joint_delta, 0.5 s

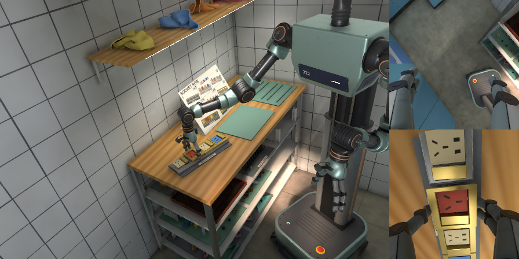R joints 29 21 59 19 -89 76, 551 -422 51, 0 1 -100, 6 -100 -1, 80, tips 0 -50 145, 12 47 147, -12 48 146. L joints -12 5 135 5 -105 72, 385 248 168, 29 0 -96, -35 -93 -11, 126, tips 0 75 145, 12 -74 147, -12 -74 147. Torso joints 837. Base. Camera 1070 674 1011, -37 -74 -56, -83 53 -15

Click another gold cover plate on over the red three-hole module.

R503497480497517495484t500554482i500457489m500456489 L500499500499500499500 B500500500
